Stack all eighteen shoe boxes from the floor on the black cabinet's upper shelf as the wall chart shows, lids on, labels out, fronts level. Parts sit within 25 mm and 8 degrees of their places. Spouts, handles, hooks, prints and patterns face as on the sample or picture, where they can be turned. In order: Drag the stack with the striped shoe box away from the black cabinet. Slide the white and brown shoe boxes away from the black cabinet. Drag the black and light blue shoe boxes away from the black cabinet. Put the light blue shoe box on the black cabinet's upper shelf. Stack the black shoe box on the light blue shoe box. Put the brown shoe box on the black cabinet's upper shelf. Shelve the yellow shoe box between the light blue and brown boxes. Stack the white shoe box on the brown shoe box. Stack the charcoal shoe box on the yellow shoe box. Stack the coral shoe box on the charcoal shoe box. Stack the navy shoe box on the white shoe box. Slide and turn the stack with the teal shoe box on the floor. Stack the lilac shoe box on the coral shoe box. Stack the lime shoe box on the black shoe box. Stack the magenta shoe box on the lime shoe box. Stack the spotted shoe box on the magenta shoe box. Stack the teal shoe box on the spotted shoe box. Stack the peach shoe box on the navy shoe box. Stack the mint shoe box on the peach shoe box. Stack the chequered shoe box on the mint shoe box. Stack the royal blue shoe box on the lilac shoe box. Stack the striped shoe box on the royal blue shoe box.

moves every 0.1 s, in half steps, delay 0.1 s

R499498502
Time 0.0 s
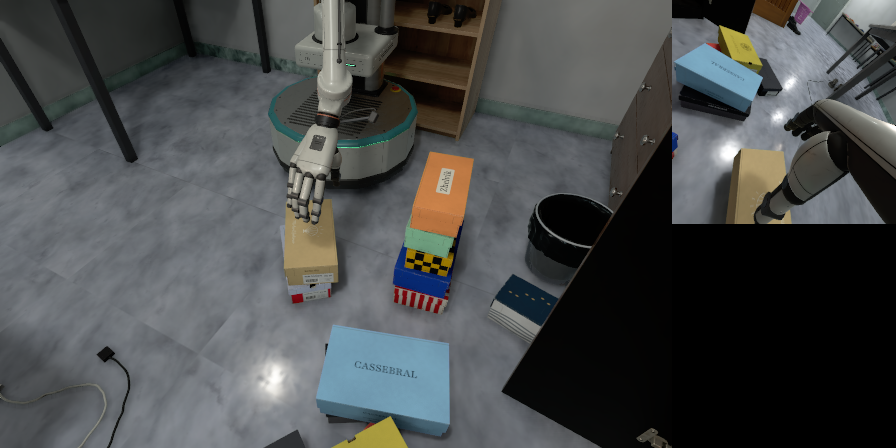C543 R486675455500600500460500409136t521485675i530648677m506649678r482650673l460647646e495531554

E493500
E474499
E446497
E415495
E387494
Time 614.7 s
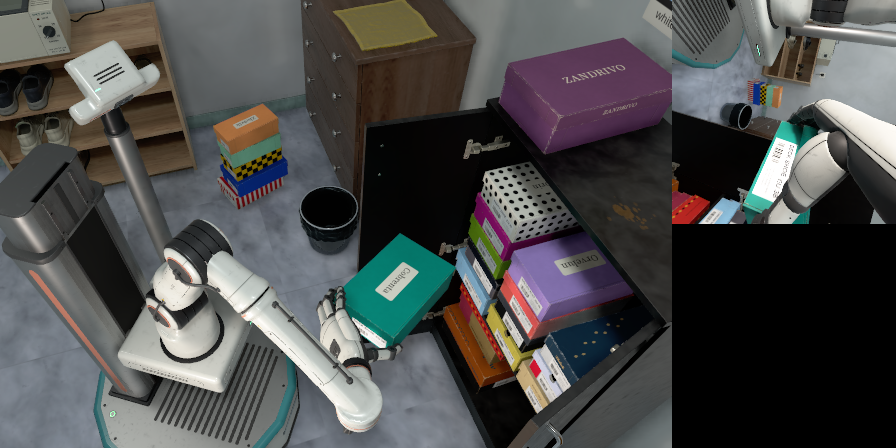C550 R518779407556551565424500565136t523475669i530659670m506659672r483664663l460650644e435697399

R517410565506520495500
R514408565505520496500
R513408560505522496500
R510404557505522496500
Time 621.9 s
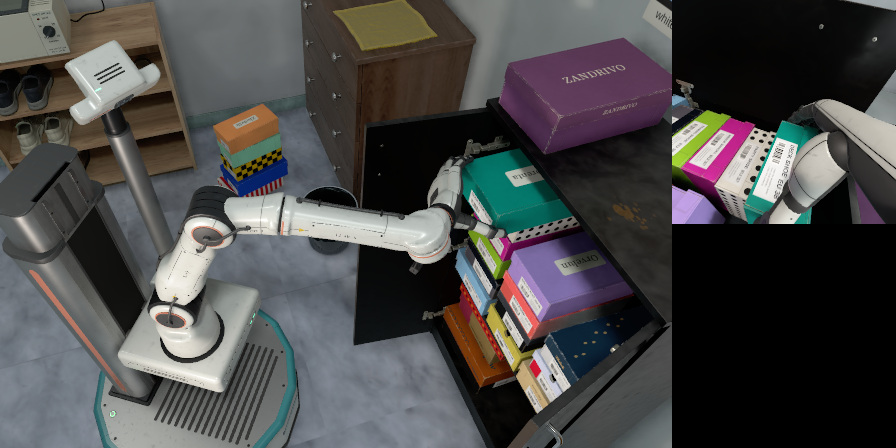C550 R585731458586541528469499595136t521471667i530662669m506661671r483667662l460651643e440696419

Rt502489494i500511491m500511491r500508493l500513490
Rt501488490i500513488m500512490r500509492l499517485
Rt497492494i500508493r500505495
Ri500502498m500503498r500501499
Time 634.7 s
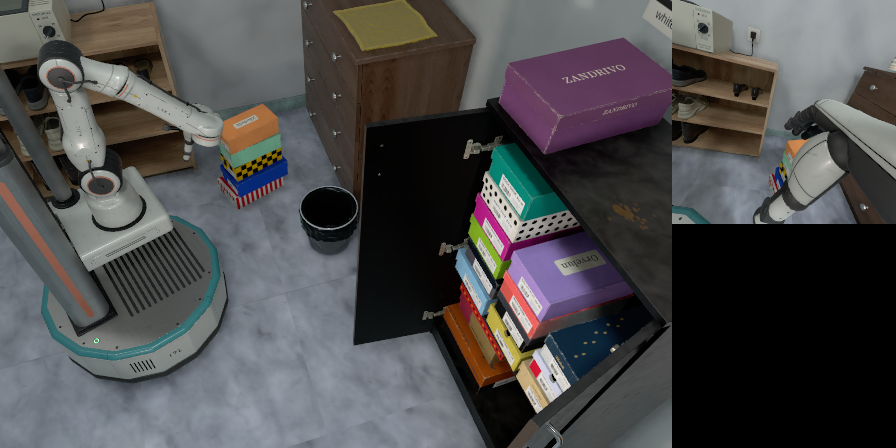C550 R372803604459588523498474597136t522482674i530651676m506651677r482651672l460649645e331688535

hold
hold
hold
hold
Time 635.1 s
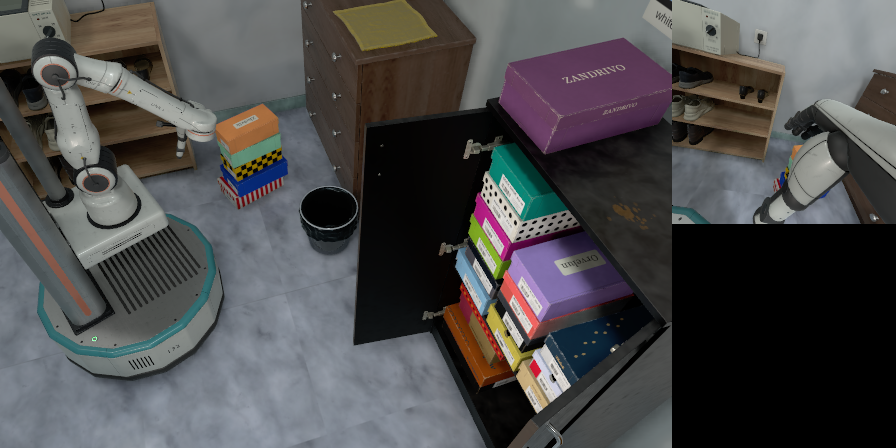C550 R367803607458588522496474597136t522482674i530651676m506651677r482651672l460649645e328688537

hold
R512506511498506501500
R525514526495512503500
R538522542491520502500
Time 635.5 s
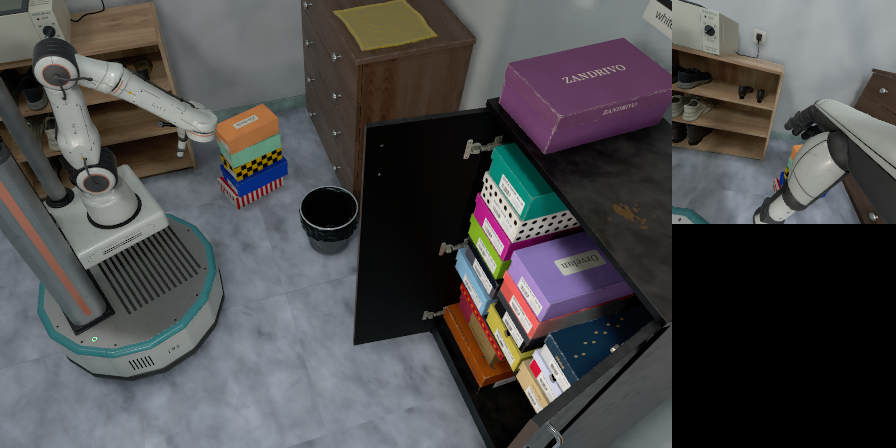C550 R368803607458588522498475597136t522482674i530651676m506651677r482651672l460649645e329688538

R549528553489526502500
R558534561487530503500
R563540566485534503500
R561540563488536499500
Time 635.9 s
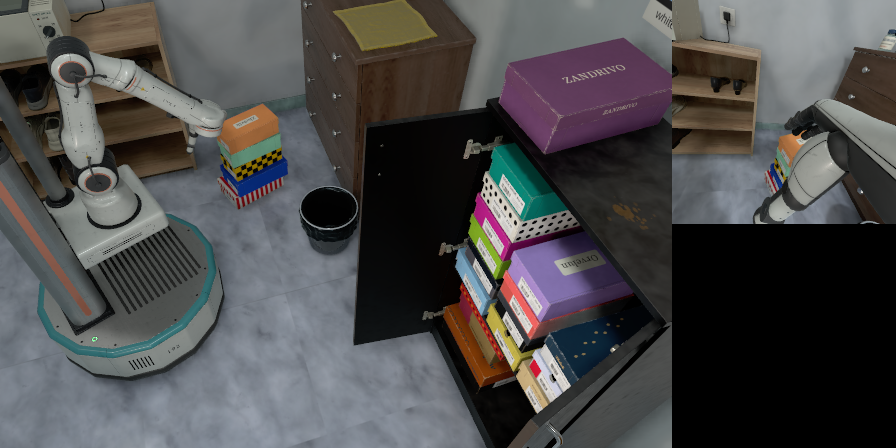C550 R379810618459589521516484597136t522482674i530651676m506651677r482651672l460649645e337689542

R561538563488536497500
R561540563488538497500
R560540561488538497500
R556538558489538495500
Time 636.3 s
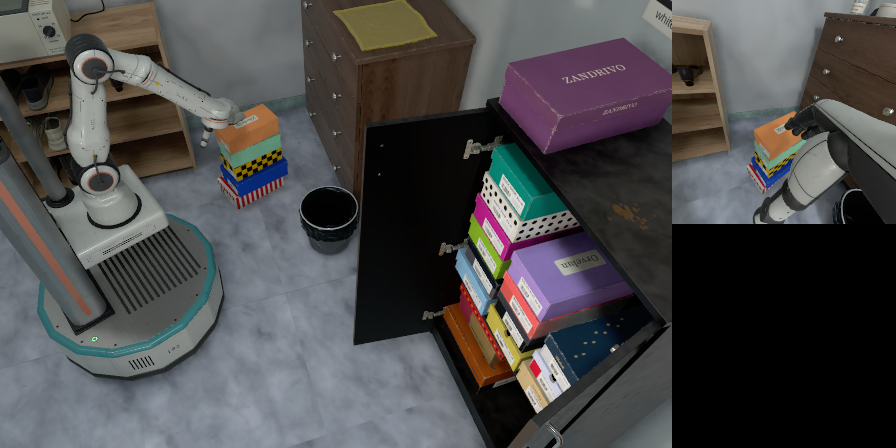C550 R392819632463590521540495591136t522482674i530651676m506651677r482651672l460649645e345692549

R554536558489536493500
R553534555489536493500
R549532553491538494500
R544530549492536492500
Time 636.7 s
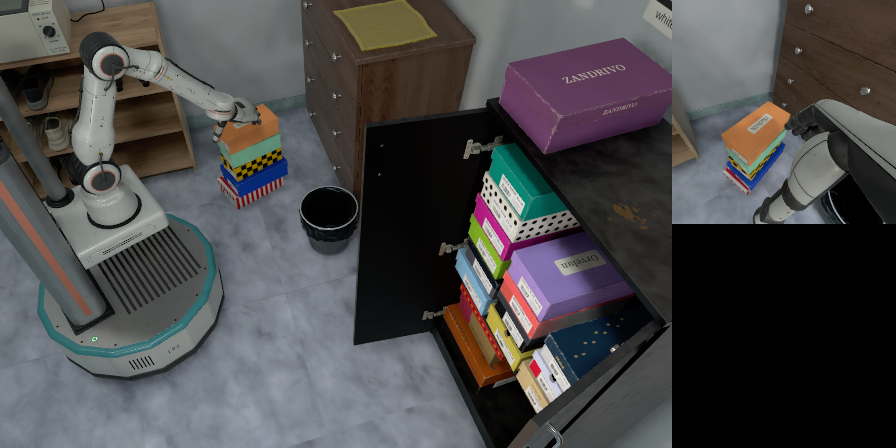C550 R405828645470593521563503578136t522482674i530651676m506651677r482651672l460649645e351695558

R539526546492534492500
R536522541494532492500
R532516538496530491500
R528514537496530491500
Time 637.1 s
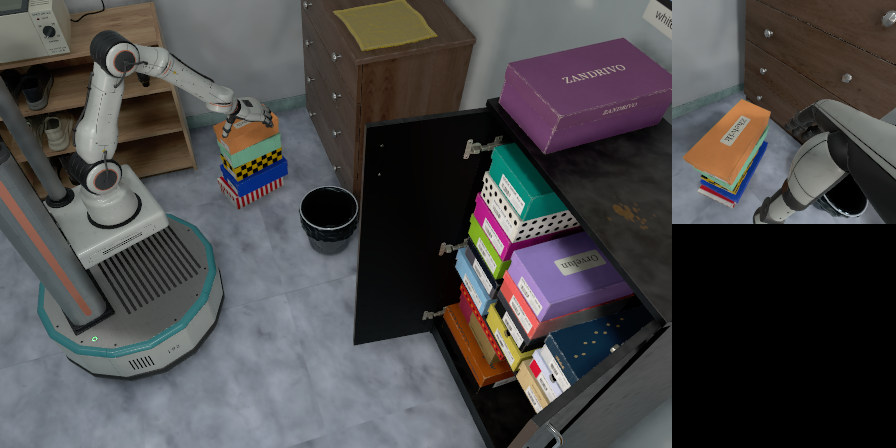C550 R414836655479595522581505559136t522482674i530651676m506651677r482651672l460649645e353700567

R523510534496528493500
R521508534496528491500
R521508534496530491500
R519508535496532491500
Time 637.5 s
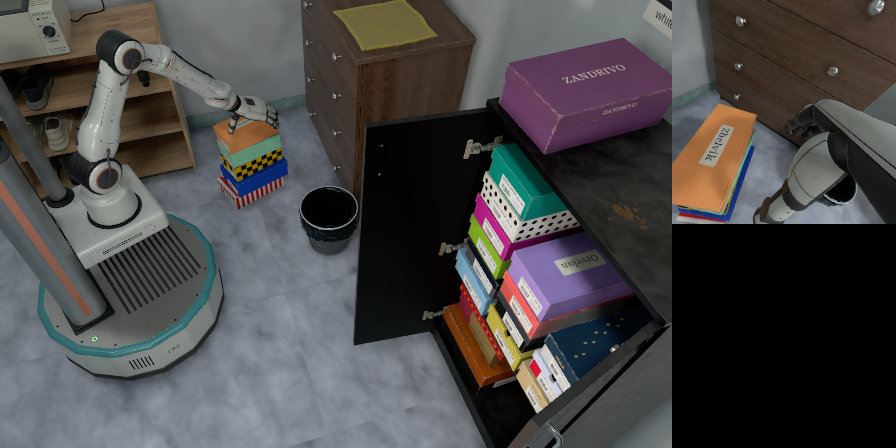C550 R420840662488597522591502540136t522482674i530651676m506651677r482651672l460649645e354703575

R512508536498532489500
R507508532498532489500
R503508531498534489500
R497506530500536490500
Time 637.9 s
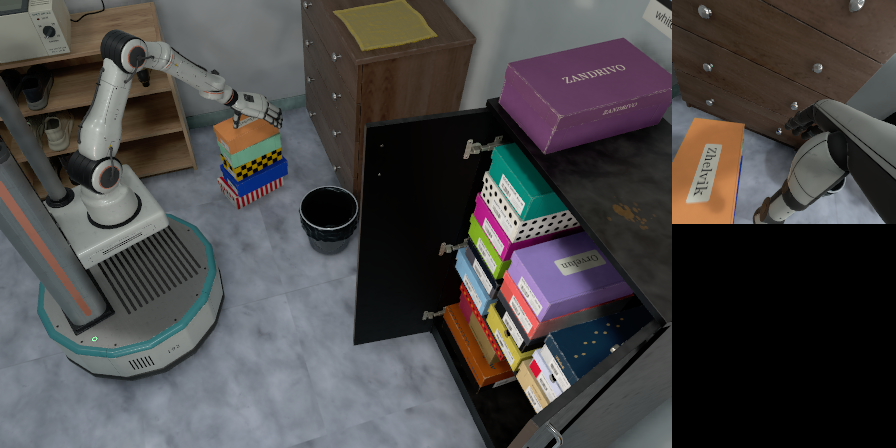C550 R424842669500598521598497517136t522482674i530651676m506651677r482651672l460649645e353708584

R492506527501534488500
R486504524501532488500
R479502522501532488500
R473502520503534488500
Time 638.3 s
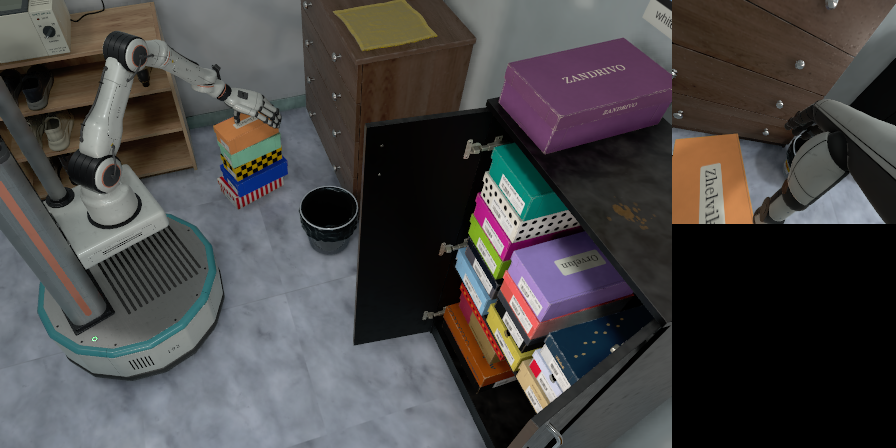C550 R423844675513597519599489491136t522482674i530651676m506651677r482651672l460649645e349715593

R467502519503534488500
R460500515505534489500
R454500512505532489500
R448500511505532489500
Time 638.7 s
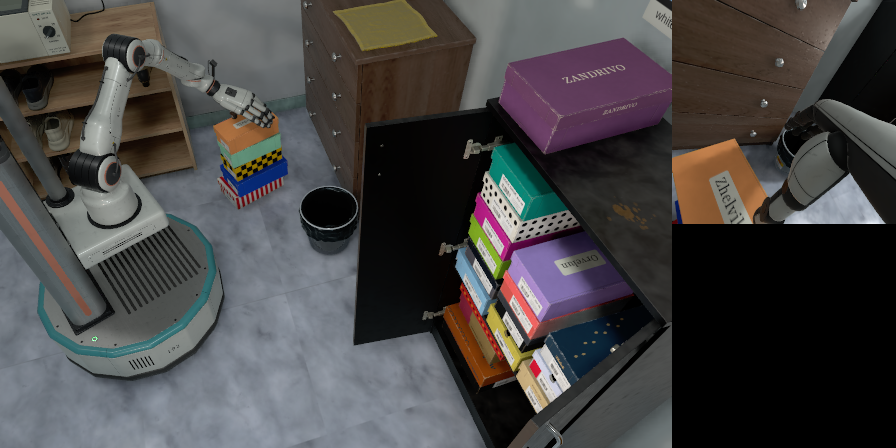C550 R416844679526595517592481465136t522482674i530651676m506651677r482651672l460649645e343722602

R442502511505532489500
R435502507507534489500
R431504505506532491500
R432508503506528491500
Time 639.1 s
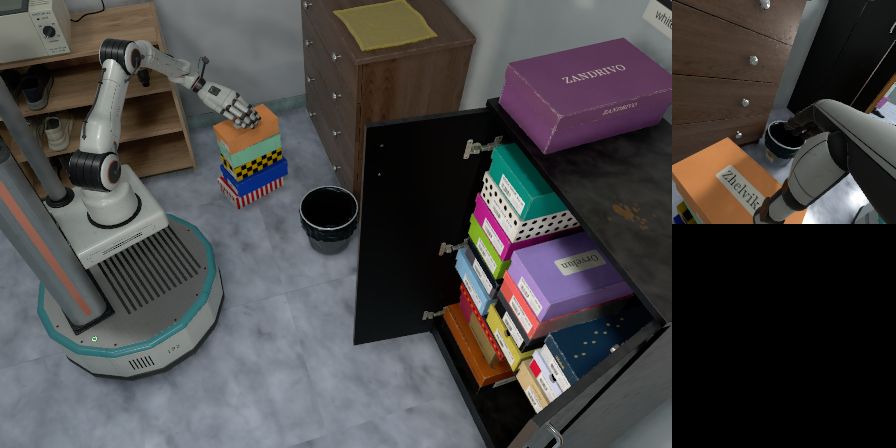C550 R404844681538592512578475442136t522482674i530651676m506651677r482651672l460649645e336730610

R436516502506524493500
R451524499505518495500
R469528499505512497500
R484528498502506500500
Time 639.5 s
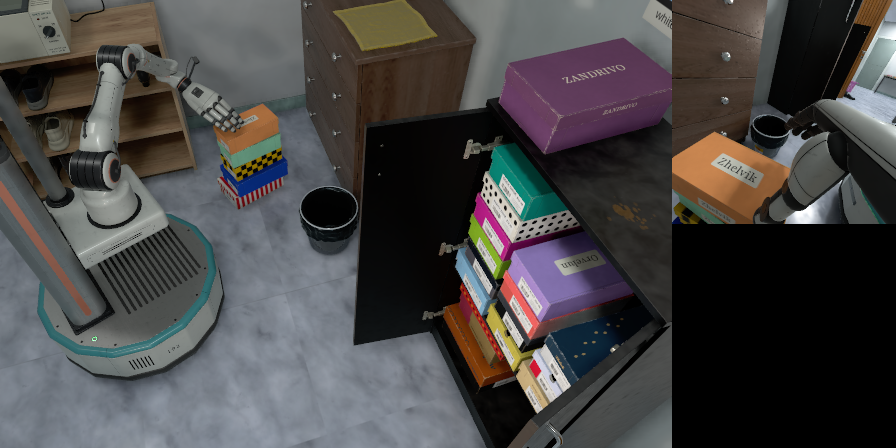C550 R391847682546588508563473427136t522482674i530651676m506651677r482651672l460649645e329738615

R494524499
R500512498
hold
hold
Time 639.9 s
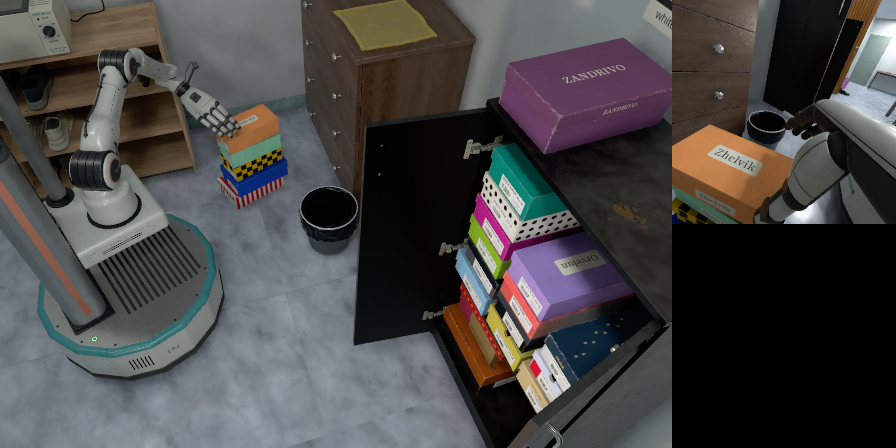C550 R389853682547588507561474425136t522482674i530651676m506651677r482651672l460649645e329743617

hold
hold
R500496500
hold
R500496498
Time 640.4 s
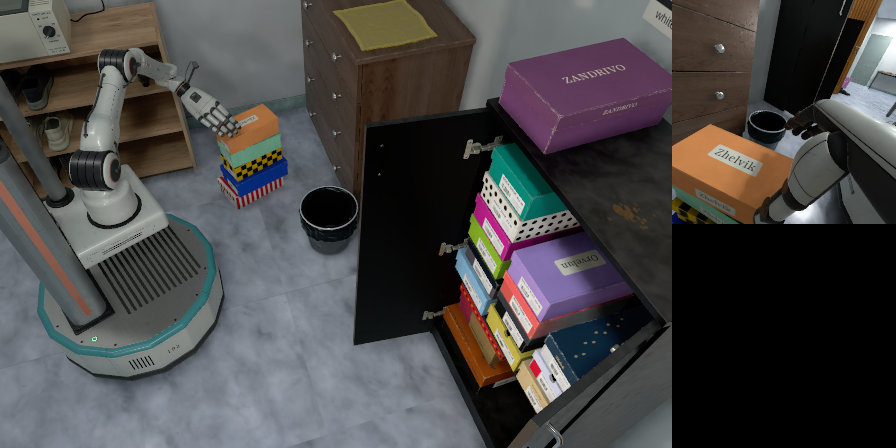C550 R389852682546588507562474426136t522482674i530651676m506651677r482651672l460649645e329742617

hold
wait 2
R499500498
R499504498500500498500
R499508498
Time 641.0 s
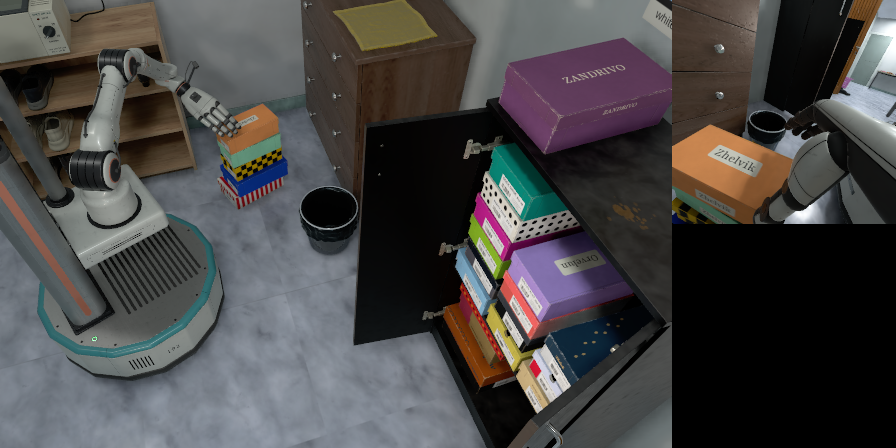C550 R389852681546588507562474426136t522482674i530651676m506651677r482651672l460649645e329742617

R499510498
R499510498
R500510498
R500508500
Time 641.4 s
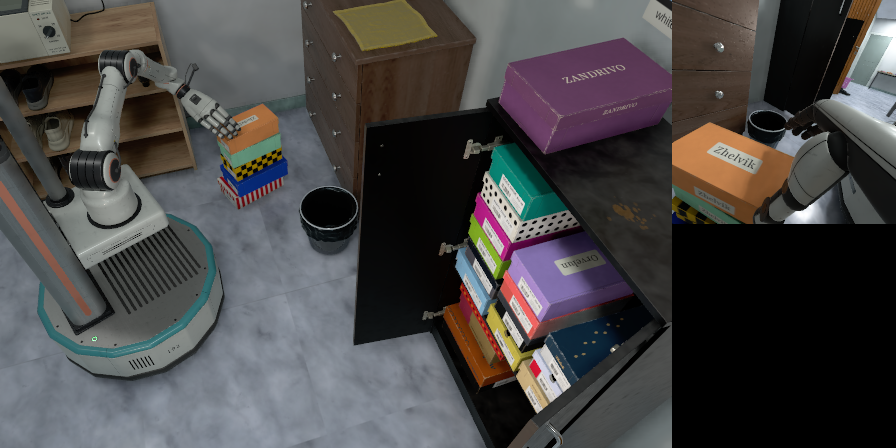C550 R389855681547588507561474426136t522482674i530651676m506651677r482651672l460649645e328744618

R500508498
R499508498
R500510498
R500510500
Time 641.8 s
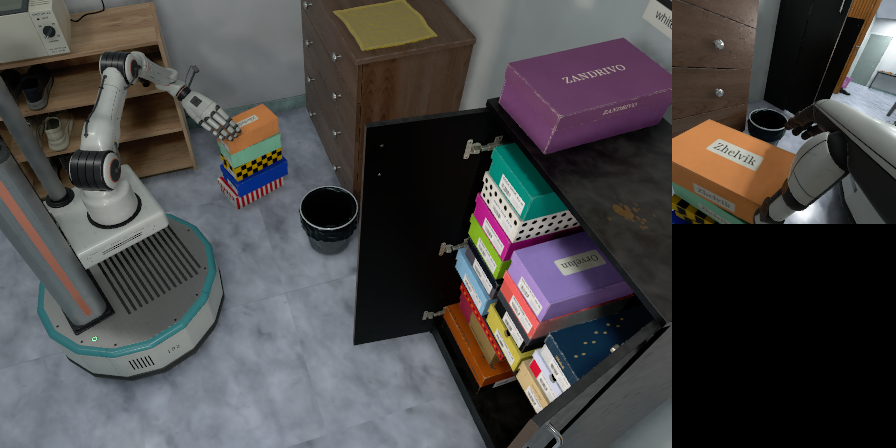C550 R389857681547588507561474426136t522482674i530651676m506651677r482651672l460649645e328746618

R500510500
R499508498
R499508498
R500508498
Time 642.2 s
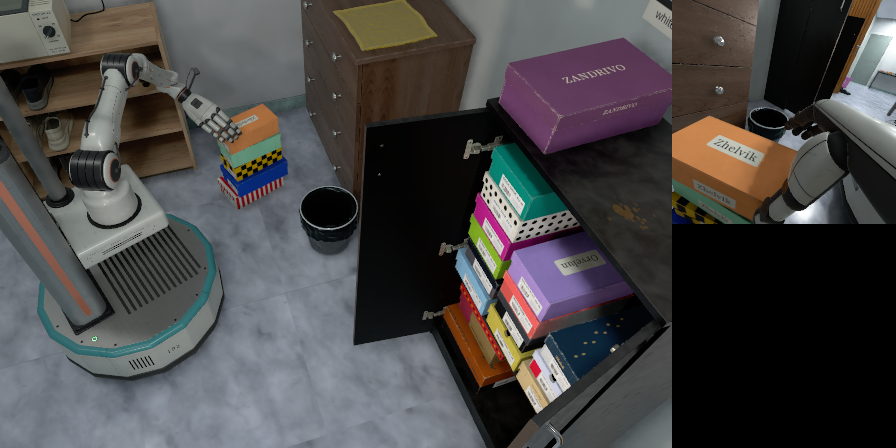C550 R389860681547588507561474426136t522482674i530651676m506651677r482651672l460649645e328747619

R500510500
R500510498
R500510498
R500508498
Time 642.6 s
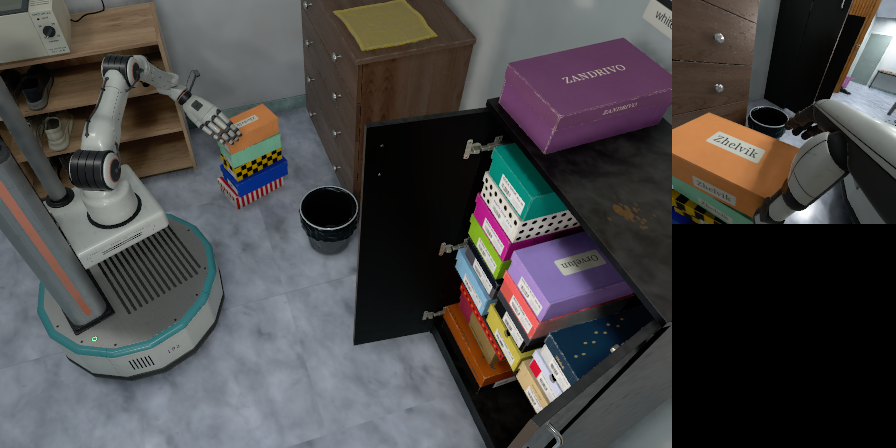C550 R389862681547588507561474426136t522482674i530651676m506651677r482651672l460649645e329749620

R500508500
R500508500
R500510500
R499510498
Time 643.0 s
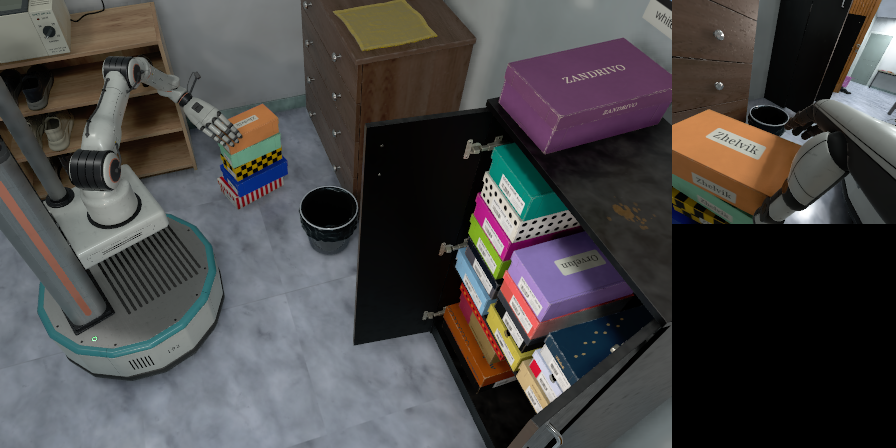C550 R389865681547588507561474426136t522482674i530651676m506651677r482651672l460649645e329751620

R499508498
R500508498
R500510500
R500510498
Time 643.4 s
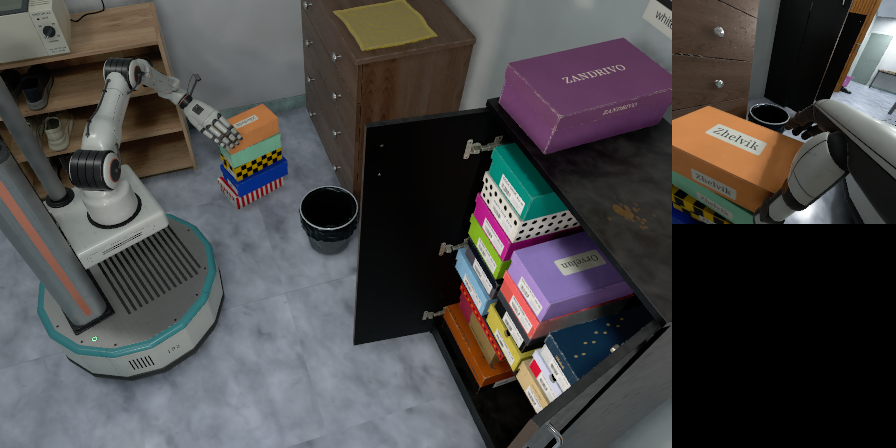C550 R389867681547588507561474426136t522482674i530651676m506651677r482651672l460649645e329753621

R500508498
R500508498
R500510498
R500510500
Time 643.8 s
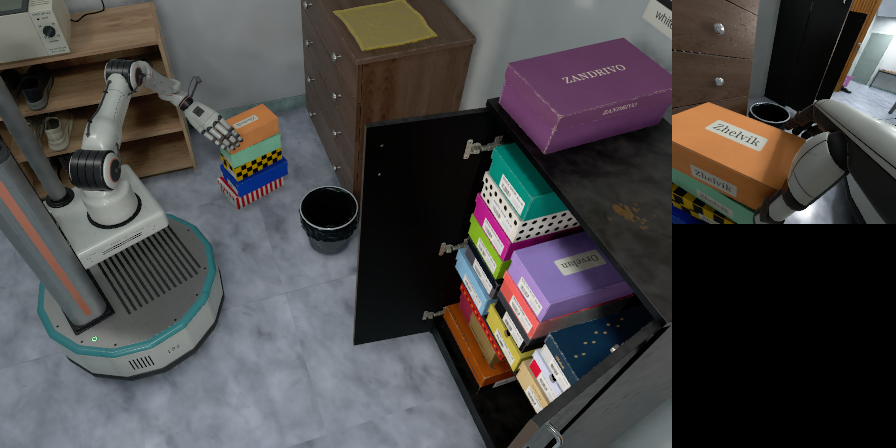C550 R389870681547588507561474426136t522482674i530651676m506651677r482651672l460649645e329755621

R500508500
R499506498
R499502498
hold
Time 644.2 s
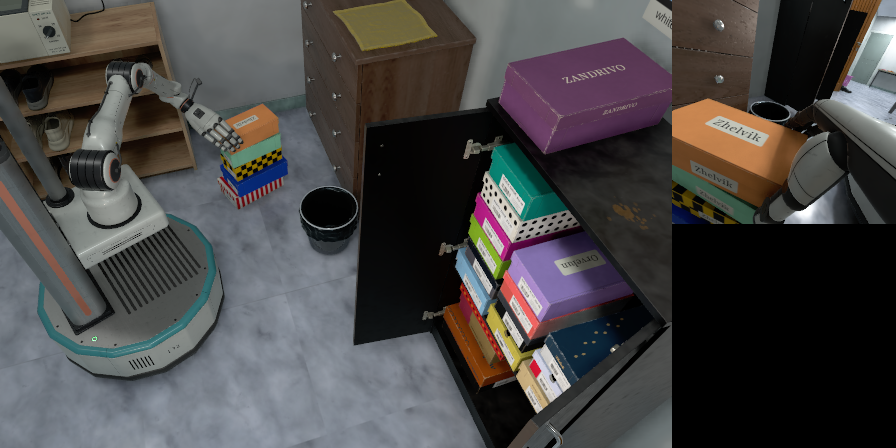C550 R389872681547588507561474425136t522482674i530651676m506651677r482651672l460649645e329757622

hold
Rt500502501i500497501m500497501r500498501l500498501
Rt500504502i500495502m500495501r500495501l500496502
Rt500505502m500495501l500497502
Rt499500500i500501500m500495500r500495500l500499501
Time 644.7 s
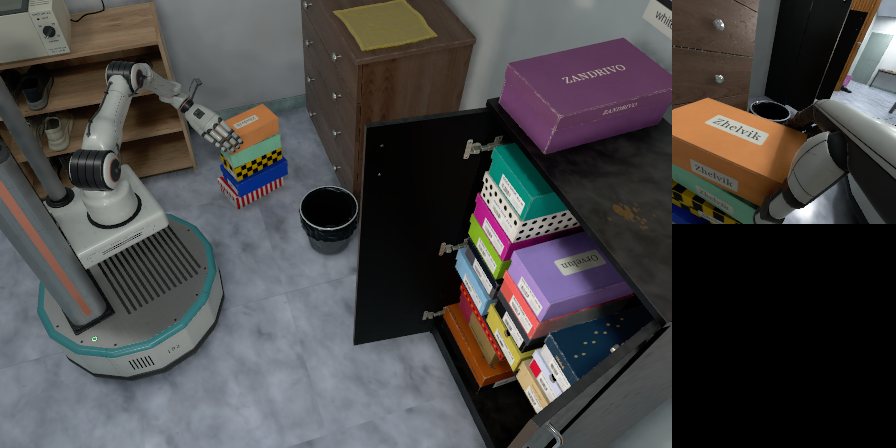C550 R389872681547588507561474426136t522483675i530649677m506648678r483649673l460646646e329757622

Rm500496500r500495500
Rm500496500r500495500l500498501
Rt500501500m500495500r500495500l500497502
Rr500495500
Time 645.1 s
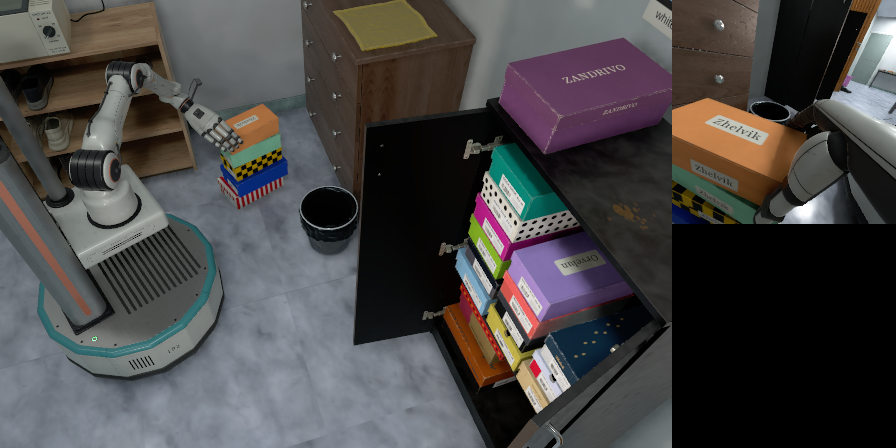C550 R389872681547588507561473426136t521482674i530651676m506642678r483642673l460645647e329757622

Rm500496500r500495500l501500500
Rm500495500r500495500l500497501
Rr500495500l500496502
Rm500495500r500495500l500499501
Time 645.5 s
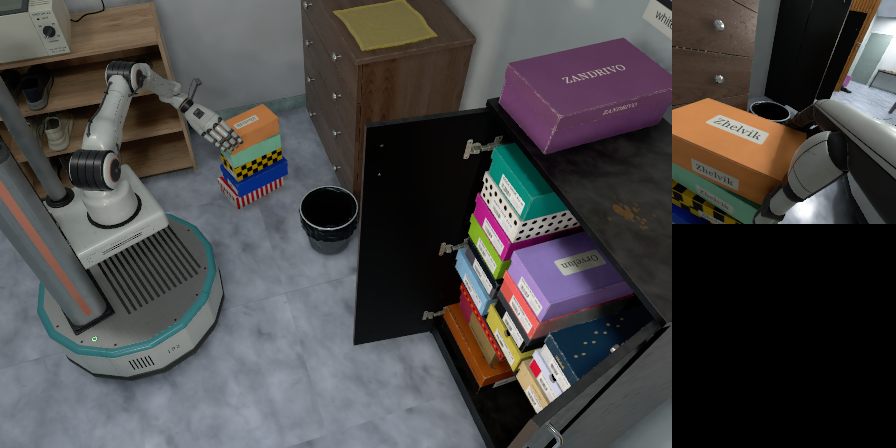C550 R389872681547588507561473426136t521479673i530651676m506637678r483636673l461642649e329757622

Rt500520506i499491503m500497500r500503500l500499501
Rt500536508i499482505m500493500r500505500
Rt500549507i499474506m500488500r500503500
Rt500539504i499474506m500484499r500498500
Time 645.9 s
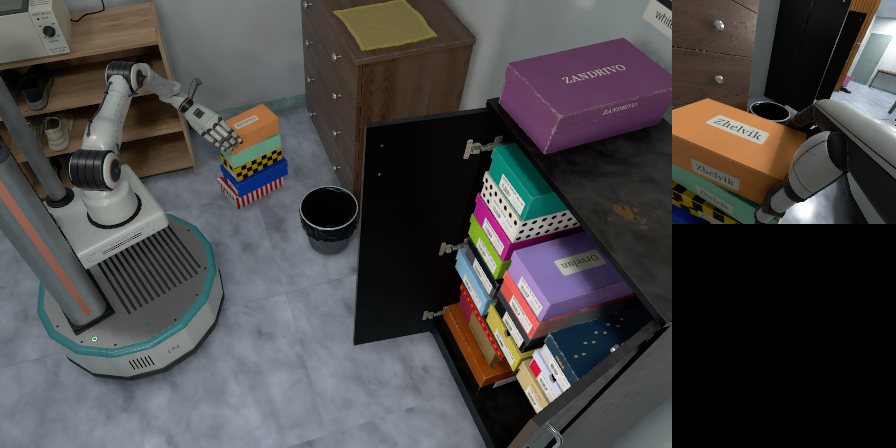C550 R389872681547588507561473425131t521491677i530650677m506637678r483637673l461638650e329757622

Rr500495501
Rt500534503i499474506m500482499r500498500
Rr499500500
R500500498501500502500
R500496498
R502490499
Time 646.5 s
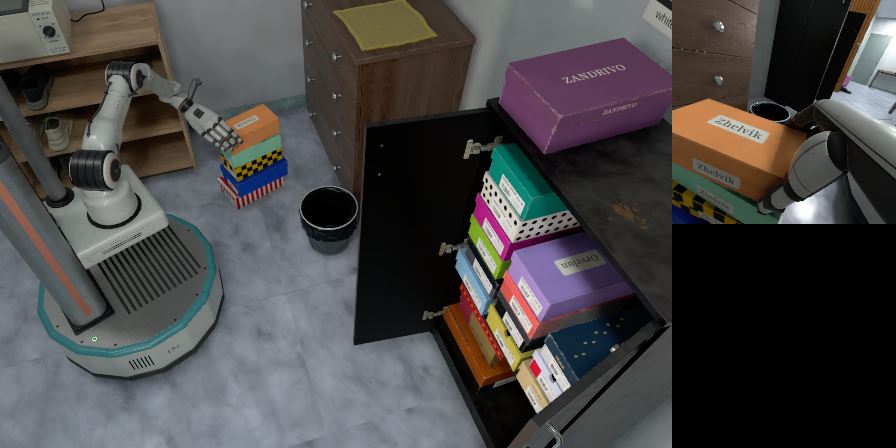C550 R389872681548588507561473425124t521497678i531649677m505637678r482637673l461638650e328757622

R502482499t500533503i498473506m501483499r501499500
R500476500
R498480500
R500486500
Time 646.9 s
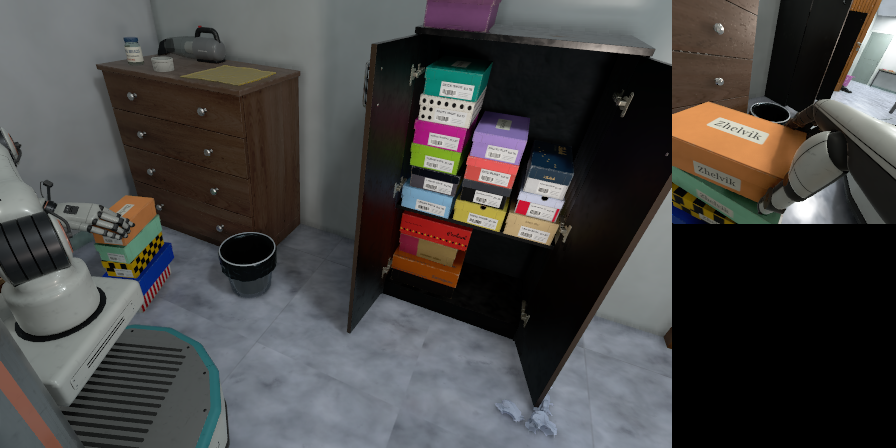C533 R295707548526588540596474494124t520496678i531648677m505637678r482637673l461638650e297592463

R500490500
hold
hold
R502498499
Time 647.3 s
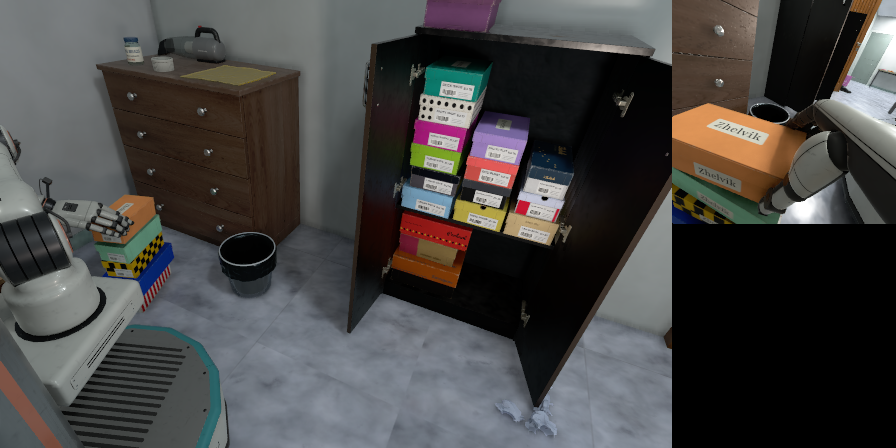C533 R295706548526588539596474494124t520497678i531648677m505637678r482637673l461638650e298591463

Rt502532503r500499501
R502494499
R502486499r500497501
R500474500t502531503r500496500
R500464500
R508452498
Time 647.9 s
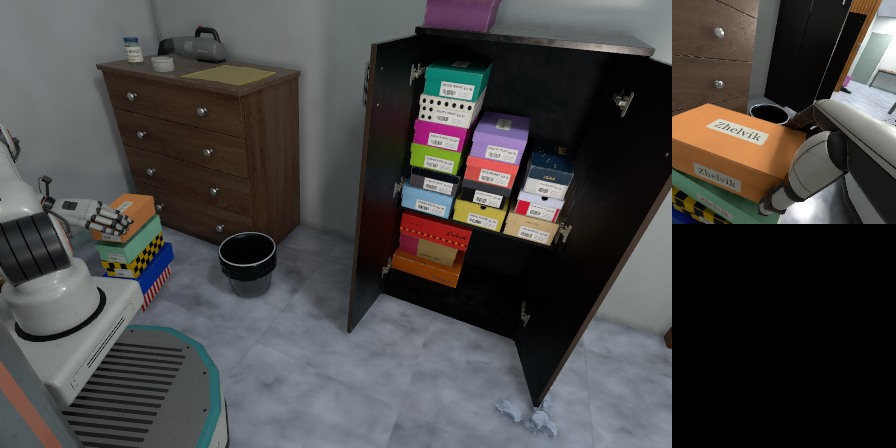C533 R295703548526588539596474494124t520496678i530648677m505636679r482636673l461638650e298589462

R519444496502502499500r500501500
R537440492502504499500
R553440488500504500500
R571440482500506500500t503531503i497475505r500497500
